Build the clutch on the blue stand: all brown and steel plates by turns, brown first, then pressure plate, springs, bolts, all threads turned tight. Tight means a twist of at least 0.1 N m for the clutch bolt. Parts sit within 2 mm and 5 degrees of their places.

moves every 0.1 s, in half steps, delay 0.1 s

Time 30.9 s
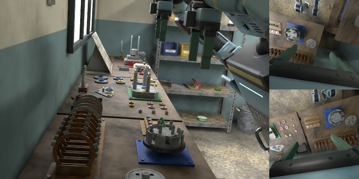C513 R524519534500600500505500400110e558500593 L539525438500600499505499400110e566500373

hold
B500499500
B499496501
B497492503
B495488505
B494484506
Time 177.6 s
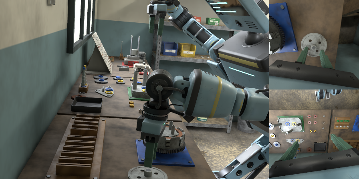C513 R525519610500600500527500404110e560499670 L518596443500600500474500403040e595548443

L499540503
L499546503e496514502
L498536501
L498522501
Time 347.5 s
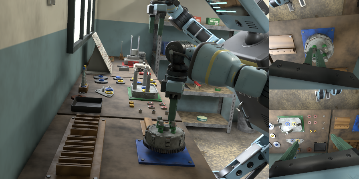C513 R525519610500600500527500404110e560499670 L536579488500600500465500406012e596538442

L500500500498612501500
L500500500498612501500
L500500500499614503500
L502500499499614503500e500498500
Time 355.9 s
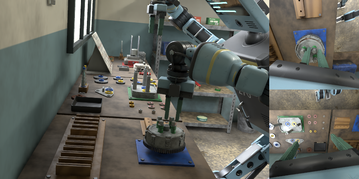C513 R525519610500600500527500404110e560499670 L536579488500600501597500474024e596537442

L500500500500432500500
L500500500500468500500
L500500500500488500500
L500500500500502500500
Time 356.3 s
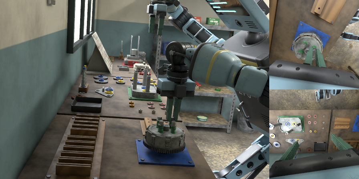C513 R525519610500600500527500404110e560499670 L536580488500600500596500527012e596537442

L500500500500544500500e500494500
L500500500499588503500
L500500500499610503500
L500500500499614503500e500500500
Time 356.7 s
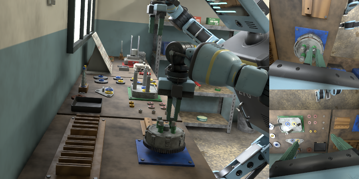C513 R525519610500600500527500404110e560499670 L536580488500600501599500486012e596537442

L500500500499614503500
L500500500499612503500
L500500500499612503500e500500500
L500500500499614503500
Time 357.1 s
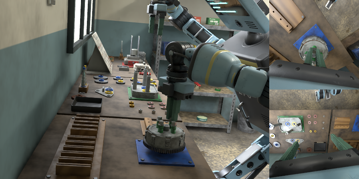C513 R525519610500600500527500404110e560499670 L536580488501600501564500423012e596538442

L500500500499614503500
L500500500499614503500e500500500
L500500500499614503500
L500500500499614503500
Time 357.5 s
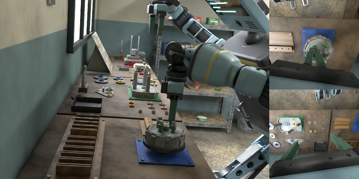C513 R525519610500600500527500404110e560499670 L536580488501600500475500403012e596538442

L500500500501614502500e500502500
L500500500501614502500
L500500500499614503500
L500500500499612503500e500500500
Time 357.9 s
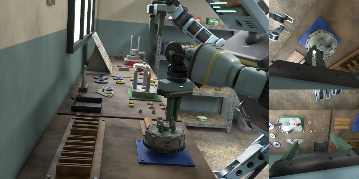C513 R525519610500600500527500404110e560499670 L536580488501600500411501454012e596538442

L500500500499612503500
L500500500499614503500
L500500500499614503500e500498500
L500500500499606503500
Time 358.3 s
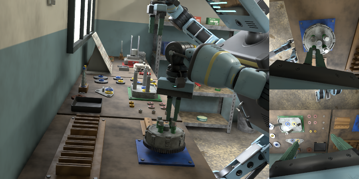C513 R525519610500600500527500404110e560499670 L536580488501600500406501535012e595539442

L500500500501568502500
hold
hold
hold
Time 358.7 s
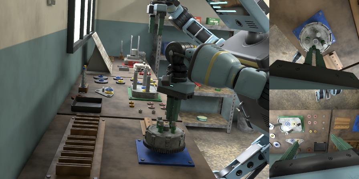C513 R525519610500600500527500404110e560499670 L536580488501600500427500568012e596539442

L500500500501502502512
hold
hold
hold
L500492500
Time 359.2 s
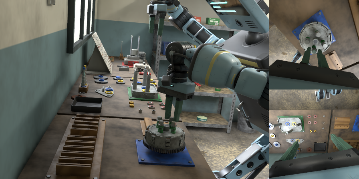C513 R525519610500600500527500404110e560499670 L536580488500600500427500569024e596539442

L500478500
L498458496500500500536
L495436489e494462507
L490420483e499438507
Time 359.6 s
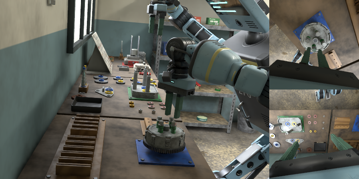C513 R525519610500600500527500404110e560499670 L536575488500600501427499569032e596537442

Re499500498 L489410481e504424509
L492420482e503432512
L495446489e506452508
L496472495e502468508
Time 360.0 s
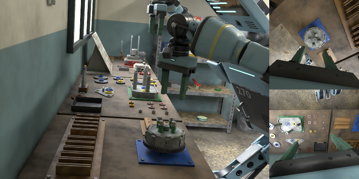C513 R525519610500600500527500404110e560499670 L534557484500600501427500569060e596523444

L497488497e503476505
hold
hold
L500500500
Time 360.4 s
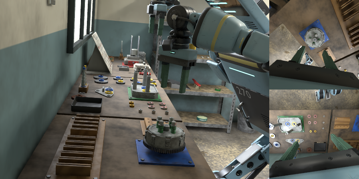C513 R525519610500600500527500404110e560499670 L533554484500600501427500569060e597518445

hold
hold
hold
hold
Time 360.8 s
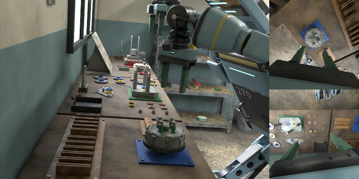C513 R525519610500600500527500404110e560499670 L533553484500600501427499569060e597518445

hold
hold
hold
hold
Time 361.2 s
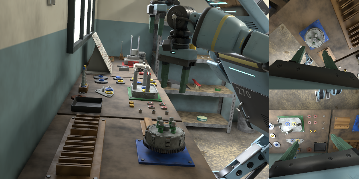C513 R525519610500600500527500404110e560499670 L533553484500600501427499569060e597518445

done
